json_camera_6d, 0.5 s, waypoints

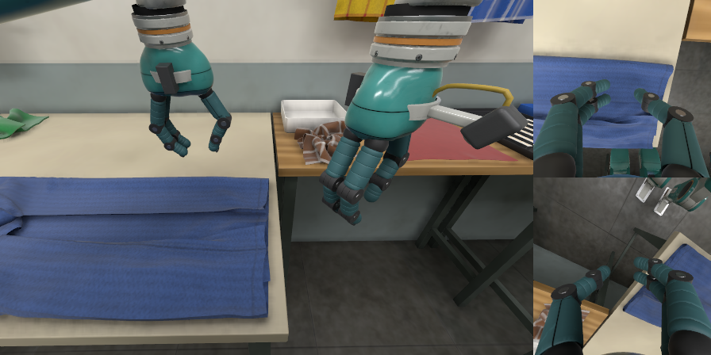R 113 26 260, -1 81 58, -82 33 -46, 32, tips 0 -26 146, 12 24 147, -12 24 147. L -115 -57 361, 1 72 70, 100 -2 0, 33, tips 0 26 146, 12 -25 147, -12 -24 147. Base. Head 0 35. Camera 1059, 0 -81 -58
{"right": {"position": [0.113, 0.026, 0.260], "rotation": [0.567, 0.482, -0.668, -0.824, 0.326, -0.463], "gripper": 0.032, "thumb": [0.000, -0.026, 0.146], "index": [0.012, 0.024, 0.147], "middle": [-0.012, 0.024, 0.147]}, "left": {"position": [-0.115, -0.057, 0.361], "rotation": [-0.011, -0.697, 0.717, 1.000, -0.018, -0.002], "gripper": 0.033, "thumb": [0.000, 0.026, 0.146], "index": [0.012, -0.025, 0.147], "middle": [-0.012, -0.024, 0.147]}, "base": [0.000, 0.000, 0.000], "head": [-0.001, 0.619]}

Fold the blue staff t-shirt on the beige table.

{"right": {"position": [-0.015, 0.109, 0.235], "rotation": [0.014, 0.577, -0.817, -1.000, -0.005, -0.020], "gripper": 0.032, "thumb": [0.000, -0.026, 0.146], "index": [0.012, 0.024, 0.147], "middle": [-0.012, 0.024, 0.147]}, "left": {"position": [-0.014, -0.024, 0.415], "rotation": [-0.010, -0.585, 0.811, 1.000, -0.012, 0.004], "gripper": 0.033, "thumb": [0.000, 0.025, 0.146], "index": [0.012, -0.025, 0.147], "middle": [-0.012, -0.024, 0.147]}, "base": [0.000, 0.000, 0.000], "head": [-0.001, 0.619]}
